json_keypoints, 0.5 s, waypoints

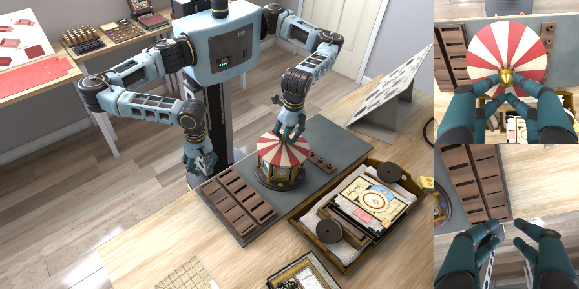R 385 -322 180, 0 0 -100, -15 -99 0, 22, tips 19 -19 131, 19 19 131, -19 19 131, -19 -19 131. L 473 -26 208, -1 1 -100, 1 100 1, 14, tips 19 14 130, 19 -16 130, -19 -7 131, -19 5 131. Base. Camera 932 -556 870, -62 34 -71, 54 84 -7
{"right": {"points": [385.5, -321.9, 299.8, 388.4, -300.8, 179.8, 382.0, -342.7, 179.8], "thumb": [18.7, -19.3, 131.0], "index": [18.6, 19.3, 131.0], "middle": [-18.6, 19.4, 131.1], "ring": [-18.6, -19.2, 130.7]}, "left": {"points": [473.7, -26.6, 327.6, 473.2, -9.1, 207.7, 472.9, -42.7, 207.5], "thumb": [18.8, 14.1, 130.1], "index": [18.6, -15.6, 130.0], "middle": [-18.6, -6.5, 131.2], "ring": [-18.6, 4.7, 131.3]}, "base": [0.0, 0.0, 0.000]}

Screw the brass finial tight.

{"right": {"points": [385.5, -321.9, 299.8, 388.4, -301.0, 179.8, 382.0, -342.9, 179.8], "index": [18.6, 19.8, 131.1], "middle": [-18.6, 19.5, 131.0], "ring": [-18.6, -19.5, 130.8]}, "left": {"points": [464.7, -42.9, 324.6, 472.9, -36.2, 204.6, 456.1, -47.2, 204.6], "thumb": [18.8, 3.4, 126.0], "index": [18.6, 1.3, 123.4], "middle": [-18.6, 13.9, 120.9], "ring": [-18.6, -16.3, 120.1]}, "base": [0.0, 0.1, 0.000]}
